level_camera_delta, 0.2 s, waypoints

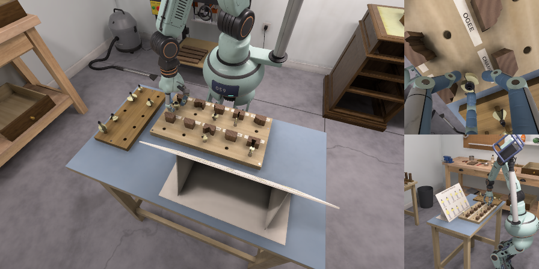R -117 579 608, 2 100 -2, -98 1 -22, 42, tips 0 -29 146, 25 14 146, -26 14 147. Base. Camera 612, -1 79 61, 100 1 0

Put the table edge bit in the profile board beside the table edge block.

R500495500500500500499t500500500i500500500m500500500 B500500500
